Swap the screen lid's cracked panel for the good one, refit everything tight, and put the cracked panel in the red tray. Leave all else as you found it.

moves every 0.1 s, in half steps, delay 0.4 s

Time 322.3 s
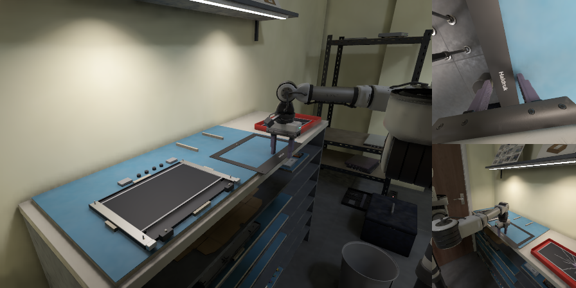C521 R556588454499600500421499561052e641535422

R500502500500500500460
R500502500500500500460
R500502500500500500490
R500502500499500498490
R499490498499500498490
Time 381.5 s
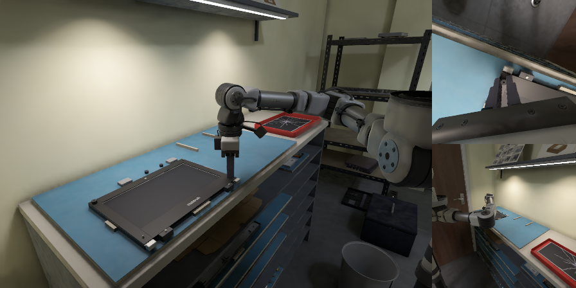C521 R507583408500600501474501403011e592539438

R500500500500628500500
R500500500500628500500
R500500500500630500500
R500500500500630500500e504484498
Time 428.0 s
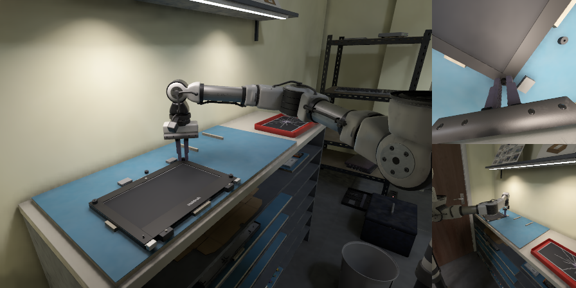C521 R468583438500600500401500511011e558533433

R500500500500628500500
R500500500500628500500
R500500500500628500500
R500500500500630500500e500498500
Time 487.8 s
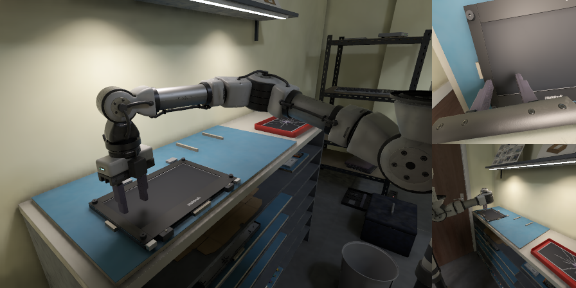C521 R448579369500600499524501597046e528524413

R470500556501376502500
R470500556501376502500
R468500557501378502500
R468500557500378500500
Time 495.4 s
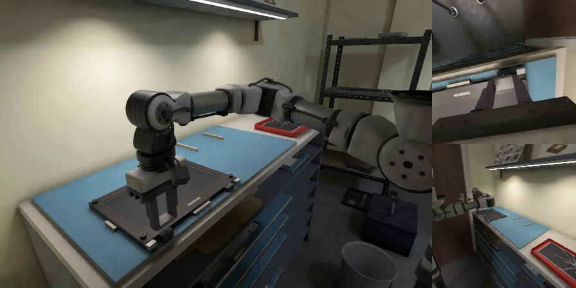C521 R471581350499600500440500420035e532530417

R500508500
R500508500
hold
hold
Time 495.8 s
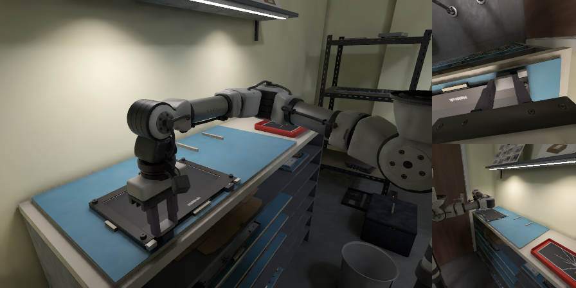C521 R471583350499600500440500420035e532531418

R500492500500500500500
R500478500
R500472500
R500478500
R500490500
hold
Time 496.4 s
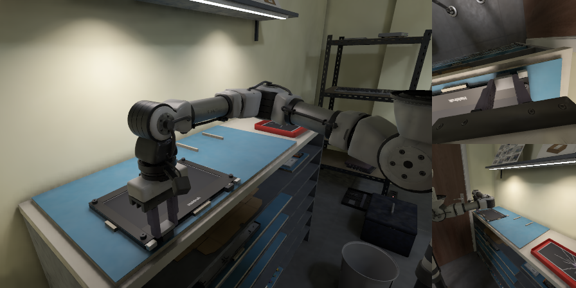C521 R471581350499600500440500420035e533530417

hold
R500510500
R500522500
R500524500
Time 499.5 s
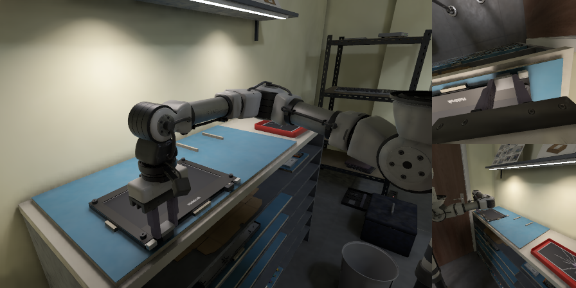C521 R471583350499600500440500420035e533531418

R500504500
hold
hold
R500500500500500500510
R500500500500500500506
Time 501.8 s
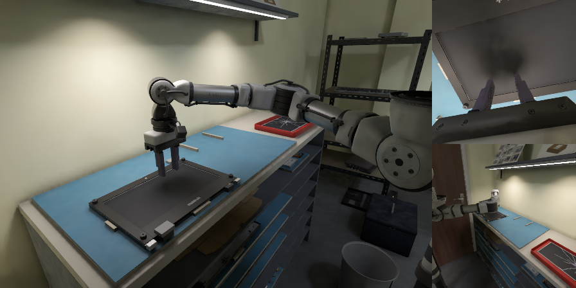C521 R461578416499600499440499420041e551532429

R490500555
R494500532
R497500515
hold
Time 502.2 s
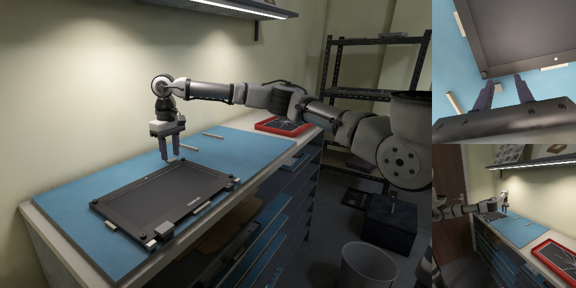C521 R458579436500600499440499420041e547532427

hold
hold
R499516498500500500505
R499534498
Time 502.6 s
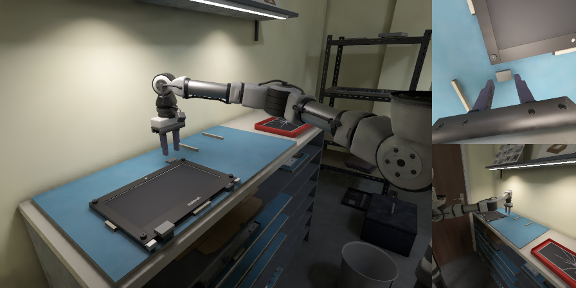C521 R456579443499600500440500420041e546532427

R500542500
R498536501
R500524500
R499514498
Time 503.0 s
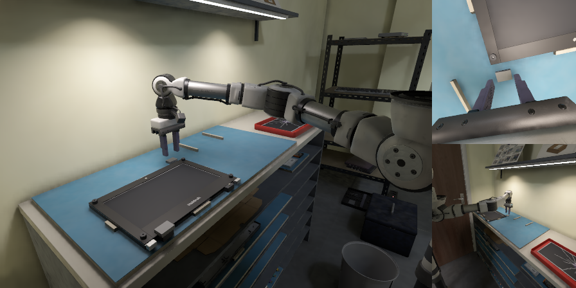C521 R456583443500600500440500420046e546534427

R500506500
hold
hold
hold
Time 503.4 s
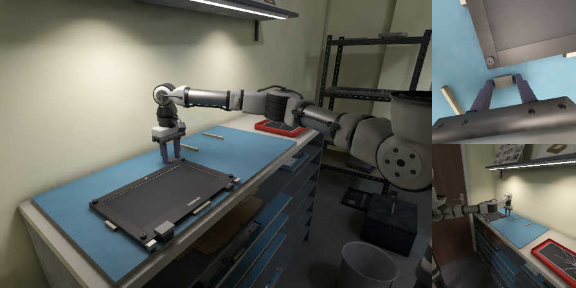C521 R456587443499600500440500420046e546536427

R500500500500500500460
R500500500500500500460
R500500500500500500460
hold
hold
R500500500500500500465
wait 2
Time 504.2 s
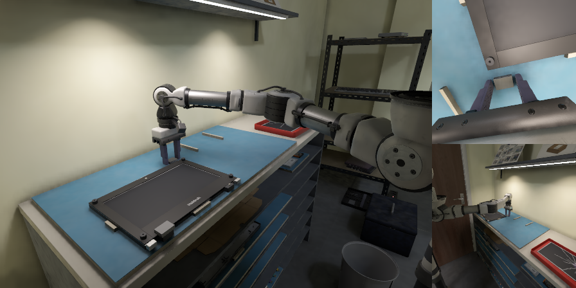C521 R456587443499600500440500420042e546536427

R500490500
R501470497
R515456486
R541454461
R567468438
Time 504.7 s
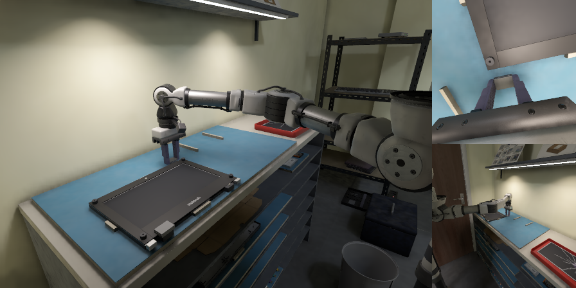C521 R456586443499600500440500420035e546536427

R586484422
R595496413e591504532
R597500410e585506526
R597500408e575508520
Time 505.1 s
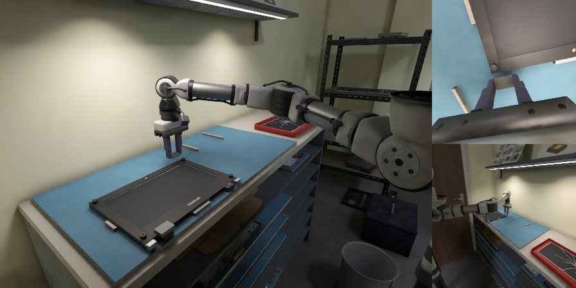C521 R463579436499600501440500420035e554532431

R597500410
R595500413
R589500419
R574500430
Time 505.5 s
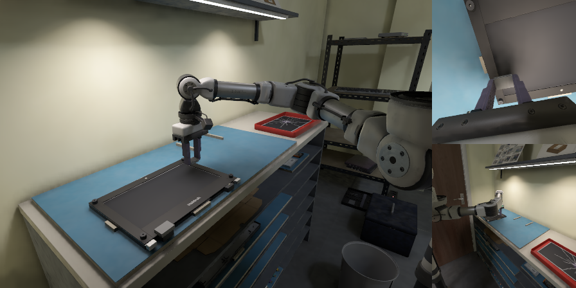C521 R485578416499600501440500420035e571533436

R556500447499502498500
R536500466
R520500478
R511500490
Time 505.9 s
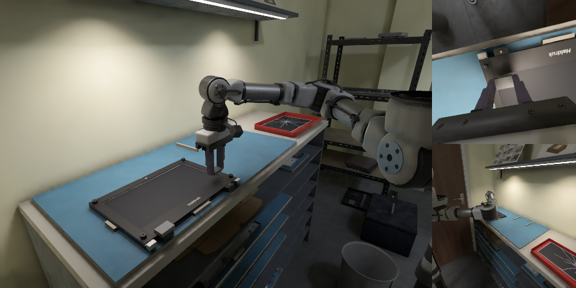C521 R501578401499600501440500420035e583533438

R504500495
hold
hold
hold
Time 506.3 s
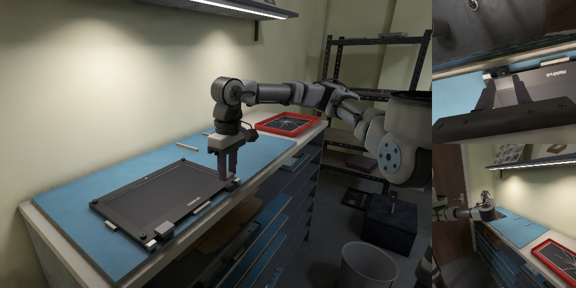C521 R505578397500600501440500420035e586532438

R500512500
R500524500
R500524500
R500516500
R500510500
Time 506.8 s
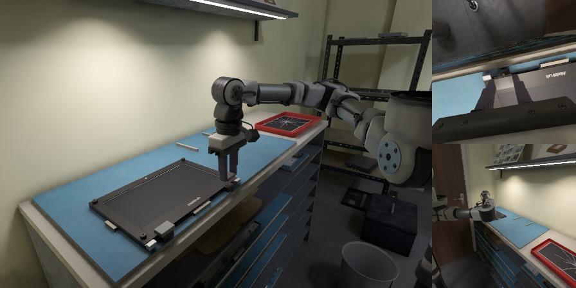C521 R505580397500600501440500420035e586533438

R500510500
R500508500
R500506500
hold
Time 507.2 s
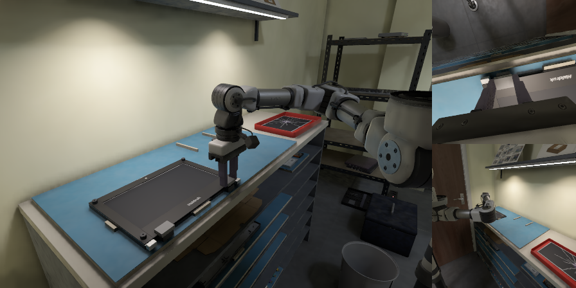C521 R505583397500600501440500420035e586535438

hold
R500510500
R500514500
R500520500
R500526500
R500530500
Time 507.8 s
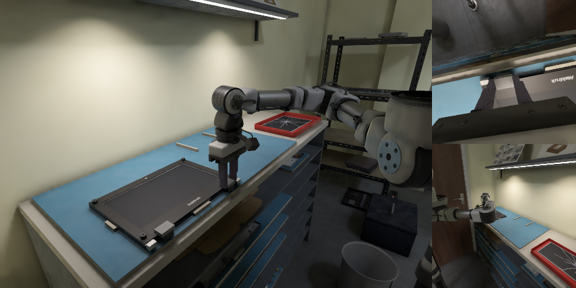C521 R505584397500600501440500420035e586535438

R500532500
hold
hold
R500524500
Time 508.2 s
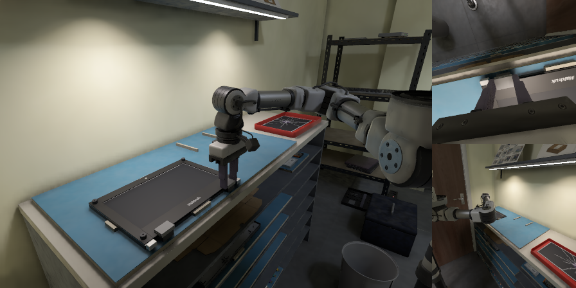C521 R505584397499600501440500420035e586535438

R500516500
R500510500
R500502500
R500498500
R500494500
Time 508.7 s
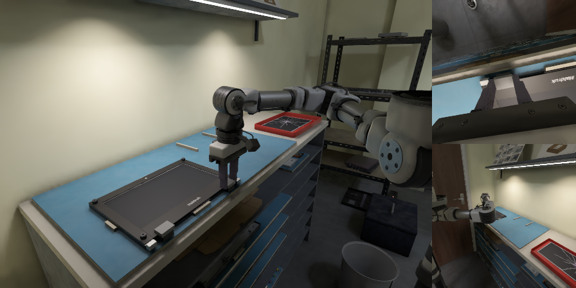C521 R505584397499600501440500420035e586535438

hold
hold
R500496500
hold
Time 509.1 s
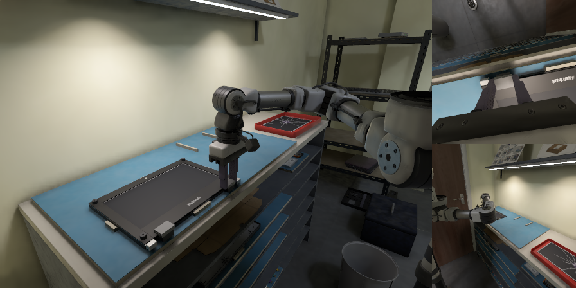C521 R505584397499600501440500420035e586535438

hold
hold
R500502500
R500506500
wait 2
R500502500499500498510
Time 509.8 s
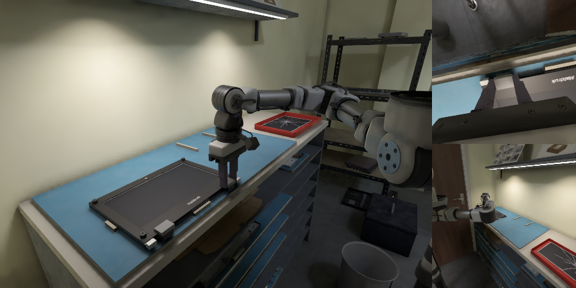C521 R505583397500600501440500420035e586535438

R500502500499500498506
hold
hold
R500496500
R500476500
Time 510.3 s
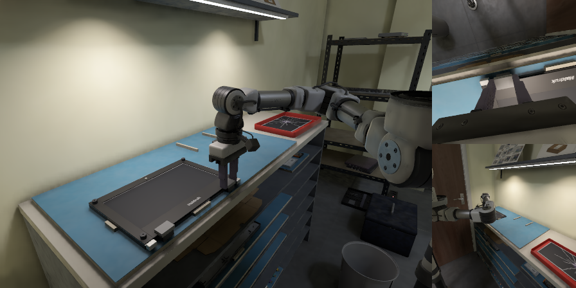C521 R505584397499600501440500420035e586535438

R499454498
R502436495
R503424489e501446493
R507412470e497422486
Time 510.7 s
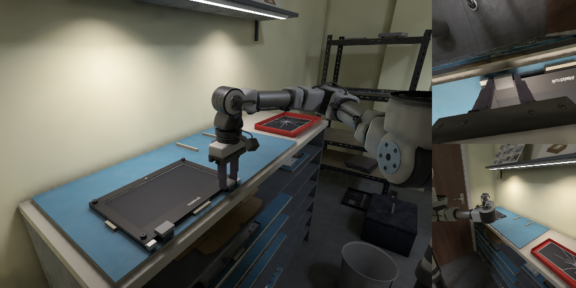C521 R505582397500600501440500420041e586534438

R508406446e488416481
R509408430e478428480
R511414429
R508432442
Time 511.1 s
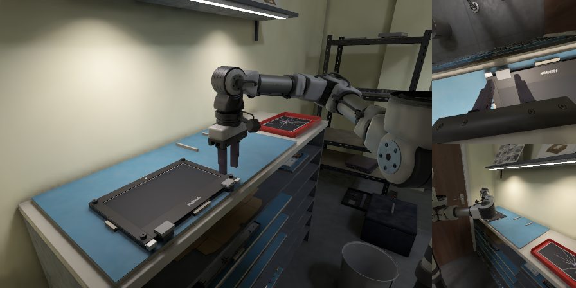C521 R506565392500600501440500420041e585523436

R506452459
R503472476
R503484487498500501500
R502494495
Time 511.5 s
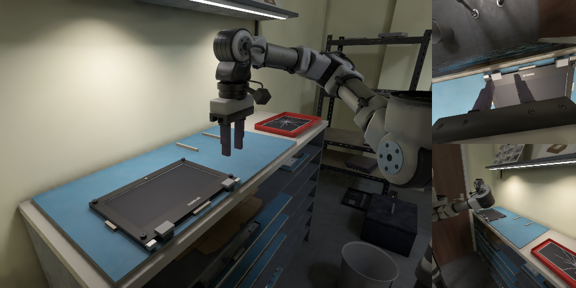C521 R508550380500600501440500420041e580510432

hold
hold
hold
R500500500
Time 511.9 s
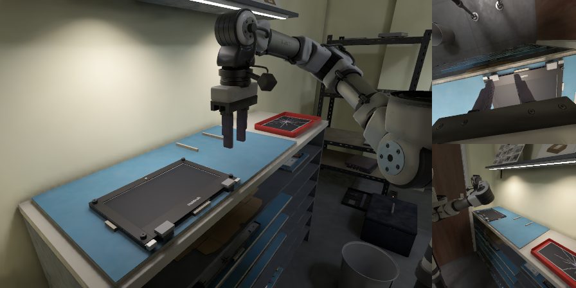C521 R509546377499600500440500420041e579508431

hold
hold
hold
hold
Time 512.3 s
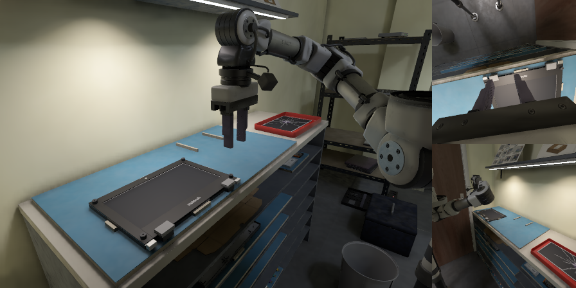C521 R509546377499600500440500420041e579508431

hold
hold
hold
hold
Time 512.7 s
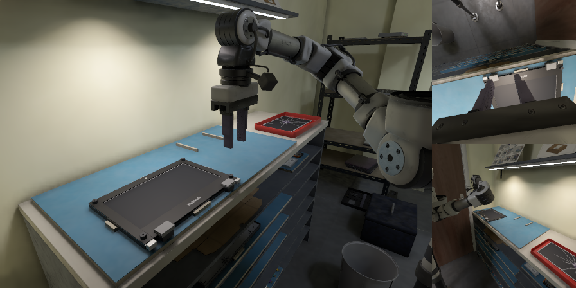C521 R509546377499600500440500420041e579508431

done
